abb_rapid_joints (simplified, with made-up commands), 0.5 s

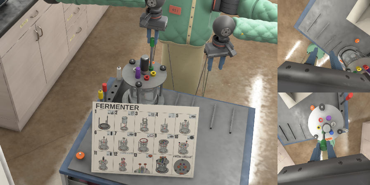R joints 108 41 -82 124 -68 98 88, 566 -75 357, 0 0 -100, -3 -100 0, 20. L joints 101 56 -83 127 104 -99 -80, 588 213 289, 0 0 -100, 46 -89 0, 40. Torso joints 712. Base. Camera 1897 184 1304, -71 -17 -68, -25 97 2
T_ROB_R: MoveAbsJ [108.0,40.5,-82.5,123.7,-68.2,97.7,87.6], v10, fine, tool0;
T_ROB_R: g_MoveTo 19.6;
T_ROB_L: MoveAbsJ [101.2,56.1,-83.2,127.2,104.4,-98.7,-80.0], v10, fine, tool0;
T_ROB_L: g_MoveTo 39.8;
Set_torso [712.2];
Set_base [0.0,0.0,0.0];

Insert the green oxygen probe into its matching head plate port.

T_ROB_R: MoveAbsJ [103.8,41.3,-86.3,126.8,-74.3,93.9,88.4], v150, fine, tool0;
T_ROB_R: g_MoveTo 0.4;
T_ROB_L: MoveAbsJ [101.1,56.1,-83.2,127.2,104.3,-98.6,-80.0], v10, fine, tool0;
Set_torso [713.0];
